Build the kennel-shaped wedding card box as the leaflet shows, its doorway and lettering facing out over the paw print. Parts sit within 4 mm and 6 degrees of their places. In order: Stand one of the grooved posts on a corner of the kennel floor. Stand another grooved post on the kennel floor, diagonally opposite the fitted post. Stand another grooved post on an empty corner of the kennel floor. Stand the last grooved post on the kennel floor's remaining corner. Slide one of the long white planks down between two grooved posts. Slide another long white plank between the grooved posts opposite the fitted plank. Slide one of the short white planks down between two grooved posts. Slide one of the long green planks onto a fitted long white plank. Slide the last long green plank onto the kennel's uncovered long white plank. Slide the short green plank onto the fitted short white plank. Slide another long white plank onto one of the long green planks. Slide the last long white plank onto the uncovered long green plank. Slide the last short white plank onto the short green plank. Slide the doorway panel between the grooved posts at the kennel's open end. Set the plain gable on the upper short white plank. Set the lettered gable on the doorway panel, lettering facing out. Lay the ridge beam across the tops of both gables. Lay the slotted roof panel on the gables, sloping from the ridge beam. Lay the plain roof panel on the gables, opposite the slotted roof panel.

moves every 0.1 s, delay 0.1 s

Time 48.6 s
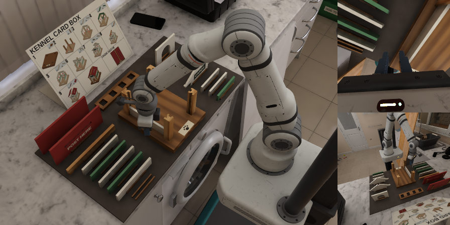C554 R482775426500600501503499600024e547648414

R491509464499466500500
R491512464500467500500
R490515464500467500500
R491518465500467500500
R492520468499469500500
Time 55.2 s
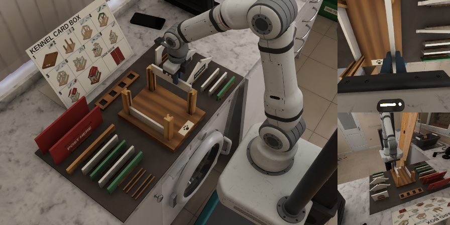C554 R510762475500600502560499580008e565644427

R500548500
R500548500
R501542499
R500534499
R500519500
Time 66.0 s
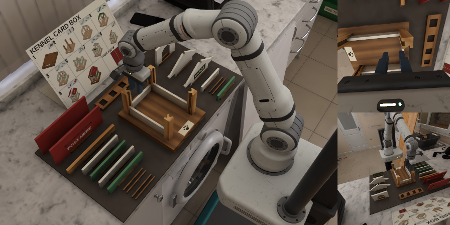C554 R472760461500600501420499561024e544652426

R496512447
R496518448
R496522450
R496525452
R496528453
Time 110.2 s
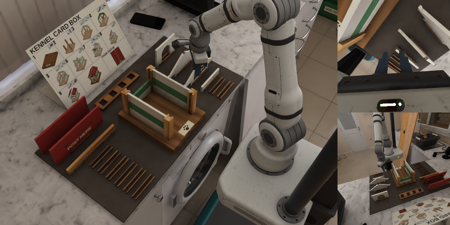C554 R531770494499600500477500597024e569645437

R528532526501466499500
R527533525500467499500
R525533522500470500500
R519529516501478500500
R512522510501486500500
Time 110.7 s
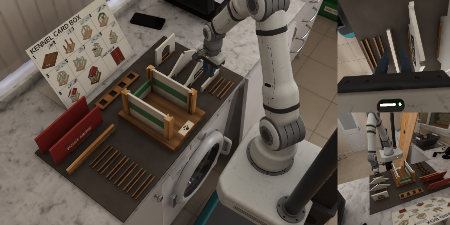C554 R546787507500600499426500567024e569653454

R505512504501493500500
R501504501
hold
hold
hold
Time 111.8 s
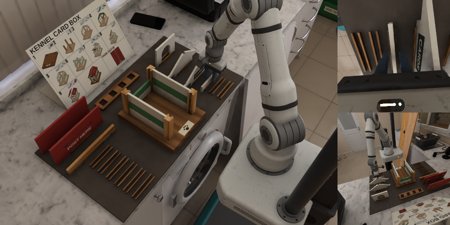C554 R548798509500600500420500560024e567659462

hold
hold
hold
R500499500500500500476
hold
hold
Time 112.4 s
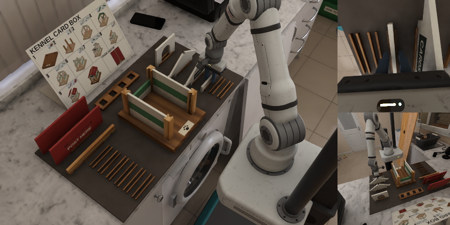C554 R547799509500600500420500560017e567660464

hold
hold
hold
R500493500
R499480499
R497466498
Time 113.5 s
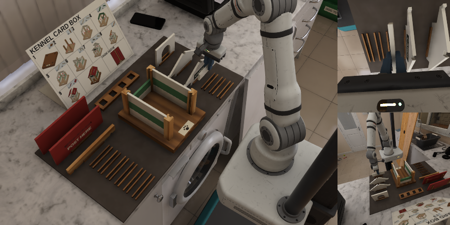C554 R542774507498600502420497560008e571649446

R463465484503500505500
R458470483503500506500
R455476482504500506500
R453482481505500507500
R451486480505500507500
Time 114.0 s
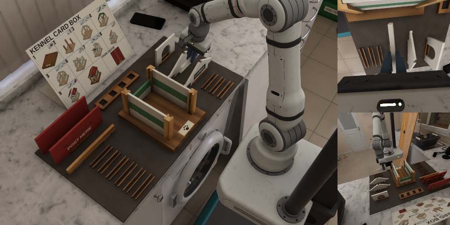C554 R521756498489599509421486560008e572643431

R450490480504500507500
R449494480504500507500
R450498479505500507500
R450501479505500507500
R451504480505500507500
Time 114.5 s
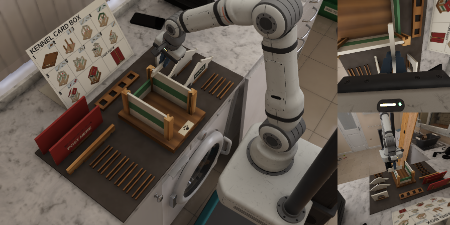C554 R494751487477596518424471558008e567643426

R457505483504499506500
R467505486503499505500
R479503492502500504500
R491501497
hold
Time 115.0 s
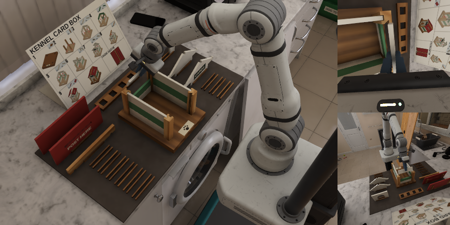C554 R474753478468591524427460555008e558645424

hold
hold
hold
R501510500
R502518500
R501514500
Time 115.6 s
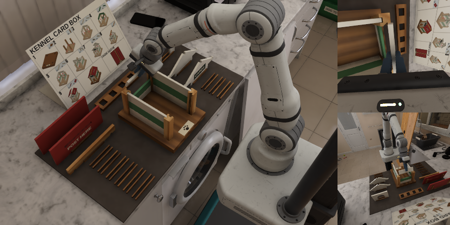C554 R474755478467591524427459555008e557646425

R501505499
R502502498499500499500
R502502498498500497500
R500502500494500492500
R499502501491500487500
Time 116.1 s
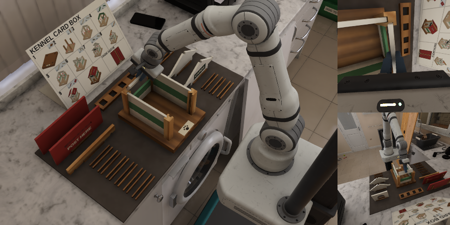C554 R474759478469592523427462556008e555647426

R498503502489500485500
R497504502489500486500
R497506502489500487500
R498510501491500489500
R499519501495500493500
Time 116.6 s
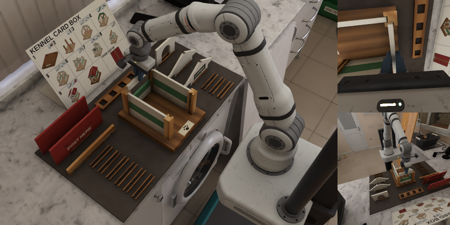C554 R473761478494600505421492561008e545654434

R500526500
R500525500
R500520500
R500511500
hold
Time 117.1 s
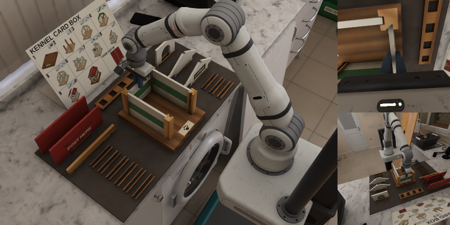C554 R473773479500600500421500561008e538660438

hold
hold
R500500500500500500516
hold
hold
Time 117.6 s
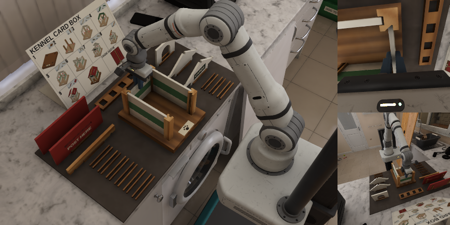C554 R473774479500600500421500561009e537660438

hold
R501498500
R501487502
R502473506
R507465517
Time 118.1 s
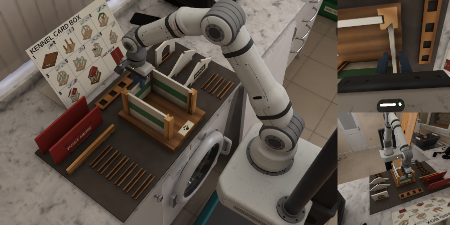C554 R473770479500600500421500561024e538659438

R512465530
R516474542
R518485548
R520496551
R520503552
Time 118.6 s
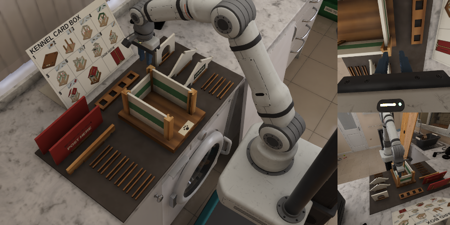C554 R481756499500600500421500561024e545657443

R520509551
R520512550
R520515550
R519518549
R518521547
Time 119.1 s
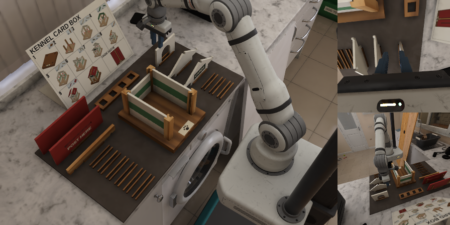C554 R492763527500600500421500561024e546666458

R517523544
R513522534
R509519522
R504511510
R501504503
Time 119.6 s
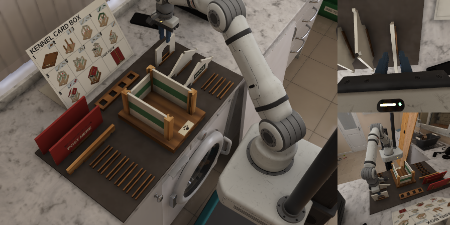C554 R499774545500600500421500561024e546679473

hold
hold
R500509500
R500517500
R500520500
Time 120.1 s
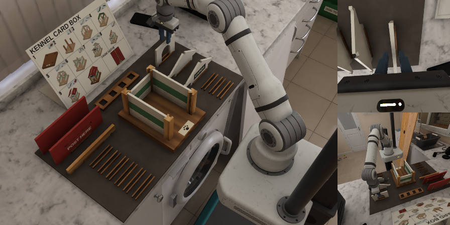C554 R499777546500600500421500561024e546681474

R499517500
R500510500
R500503500
hold
hold
hold
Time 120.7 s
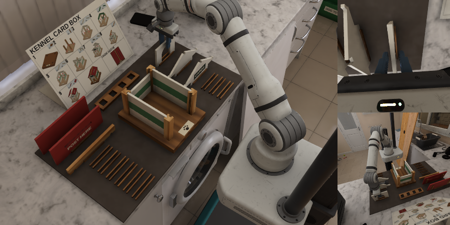C554 R499783546500600500421500561024e545684475

R500500500500500500476
hold
hold
hold
hold
hold
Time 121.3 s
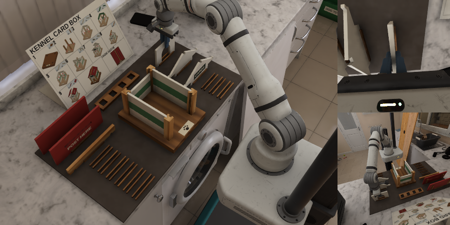C554 R499783546500600500421500561008e545684475

R500497499
R500486499
R501472498
R501459493499500499500
R501451487
R502450480498500498500
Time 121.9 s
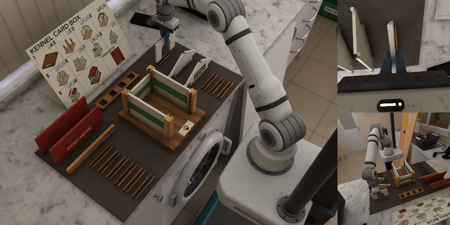C554 R499772544501600500421501561008e546679472

R504453474498500497500
R504458468497500496500
R504463461496500495500
R504468456496500495500
R504473452496500495500
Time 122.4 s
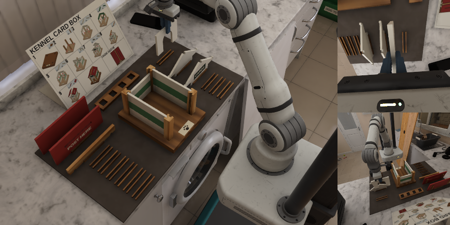C554 R500748529506600496421507561008e550664459

R505478449495500495500
R505483447495500494500
R505488447495500494500
R505491446495500494500
R505494445495500494500
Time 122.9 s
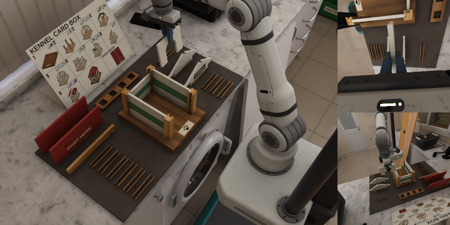C554 R503737502516598489422519560008e555652443

R505496444495500494500
R505499444495500494500
R505502445495500494500
R505505446495500494500
R505507449495500495500
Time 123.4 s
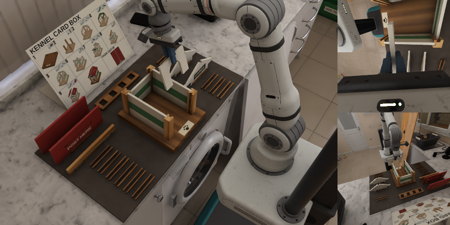C554 R506735472526595481425532558008e559646429

R504508459496500496500
R503509471497500497500
R501506485498500498500
hold
hold
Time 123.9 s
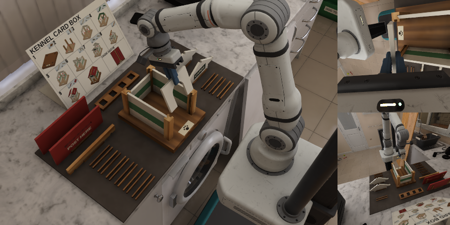C554 R507739453533591476427540555008e560644423

hold
R500509500
R499518500
R499514500
R499505500
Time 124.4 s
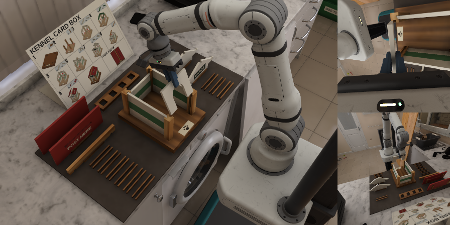C554 R507743453533591476427541555008e559645425

R499501500501501501500
R500501500502501503500
R504500498506500508500
R508499494510500513500
R511499491511500515500
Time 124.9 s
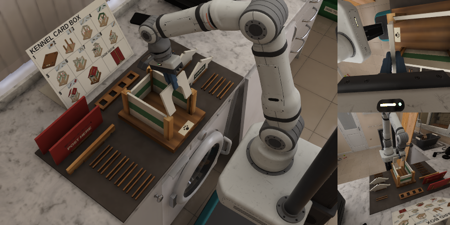C554 R507745453527594479426534557008e561644423

R511501492511500514500
R509505494510500513500
R508511494509500512500
R505525496505500507500
R502539499
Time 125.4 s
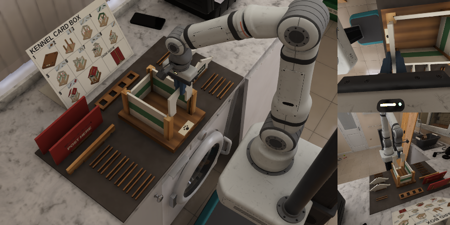C554 R512747449502600498421502561008e580638411

R499548501500500500500
R499548500
R501541499
R501533500
R500519500
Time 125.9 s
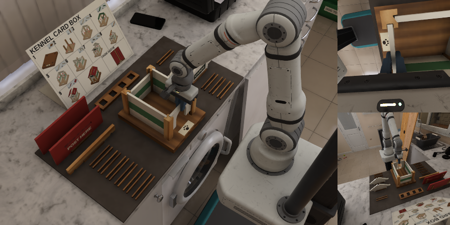C554 R513770448500600500421500561008e567641418

R500506500
hold
hold
R500501500500500499518
hold
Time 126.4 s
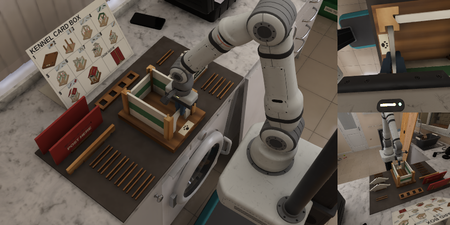C554 R513775449500600500421500561008e563643420

hold
hold
R500500500
hold
R500497500
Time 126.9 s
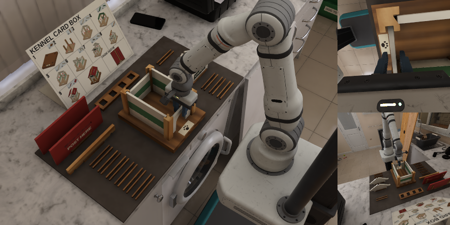C554 R513776449500600500420500561026e563643420

R500487502
R501475506
R502466516500500501500
R502464526
R502470538
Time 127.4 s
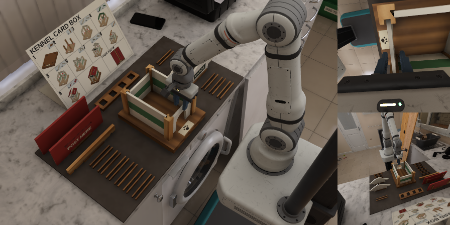C554 R513766452500600500421500561026e570641418

R503479545
R503487548
R504492550
R504497551
R503501551
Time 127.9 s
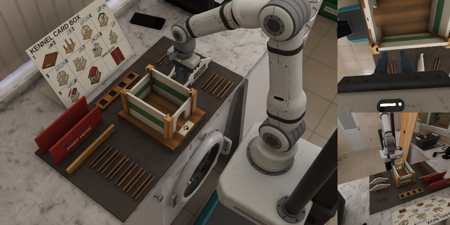C554 R515755476500600499421500561026e571642424

R503505551
R504508551
R504511550
R503513549
R503517548
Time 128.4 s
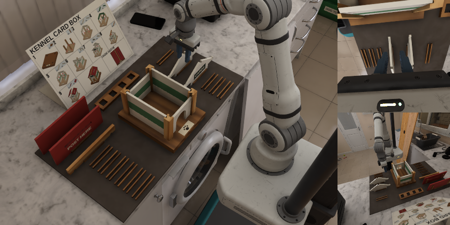C554 R517758503500600499421500561026e564648441

R503520546
R503525542
R502528537
R501527525
R501523513
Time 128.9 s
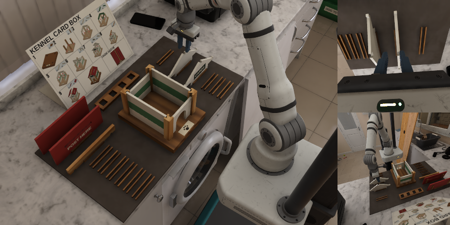C554 R519770527500600499421501561026e559660460

R501513504
hold
hold
hold
hold
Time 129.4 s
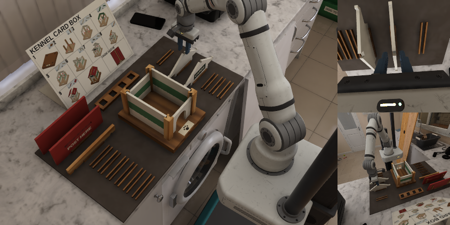C554 R519776531500600500421500561026e557664464

hold
R500513500
R499525500
R499530501
R500526500
R501515499
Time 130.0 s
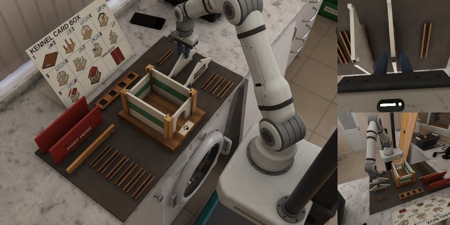C554 R518785531500600500421500561026e555668467

hold
hold
hold
R500500500500499500474
hold
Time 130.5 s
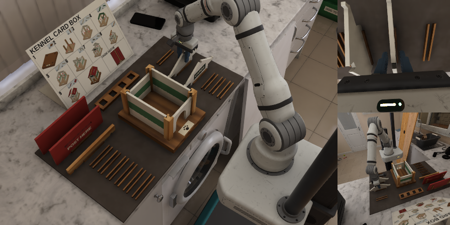C554 R519789531500600500420500561026e554670468

hold
hold
hold
hold
hold
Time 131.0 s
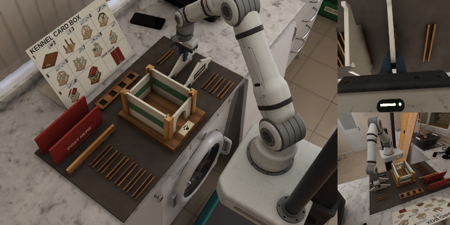C554 R519789531500600500420500560009e554670469

hold
R500492500
R499479499
R498464497
R496452494501501501500
R492448489501501502500
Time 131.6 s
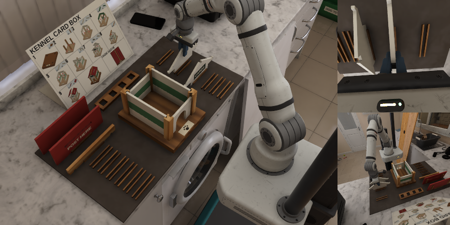C554 R518778530500600500420500560009e556666465

R489449484502500503500
R484453479503500503500
R479457473503500504500
R475463468504499506500
R473470463504500507500
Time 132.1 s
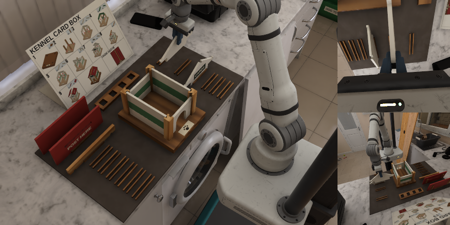C554 R509752519493600506421491560009e561653449

R471477460505500507500
R468484458505500507500
R467490457505500508500
R467494457505500508500
R468499457506499508500
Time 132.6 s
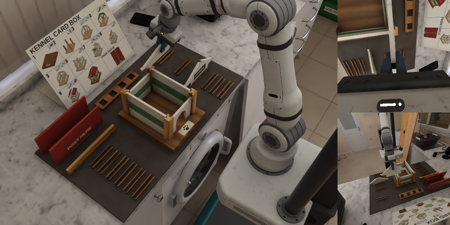C554 R492742496480597516423474559009e565644431

R468503457506499508500
R472504462504500507500
R478504471503500505500
R486503482502500504500
R494502492
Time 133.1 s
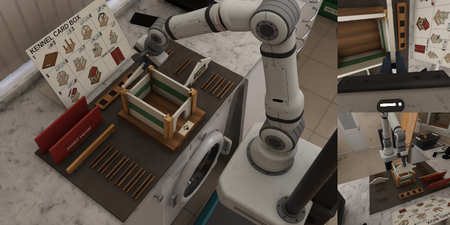C554 R478744477468592524427460555009e565642421

hold
hold
hold
hold
R500509502
R499517502500500499500
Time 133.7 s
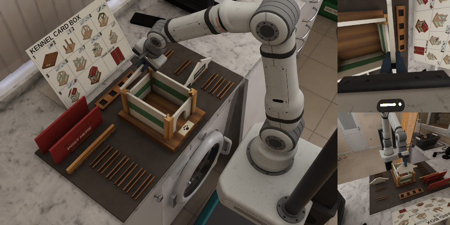C554 R477744475467591524427459555009e565642420

R499514501
R500505500
R502501499499500499500
R502501499497500497500
R498501502494500492500
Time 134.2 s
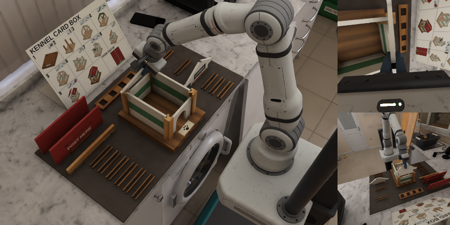C554 R477749476469592523427461555009e562643422

R495500504491500488500
R493501506489500486500
R492503506489500486500
R493506505490500486500
R494509504491500488500
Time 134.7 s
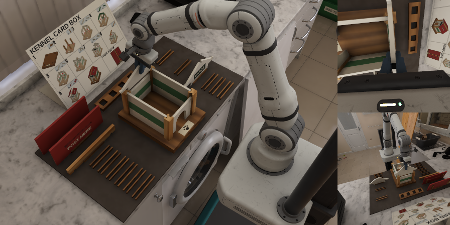C554 R474750478489599508421487560009e551649429

R497510502495500494500
R499509501
R501504499500500500500
hold
hold
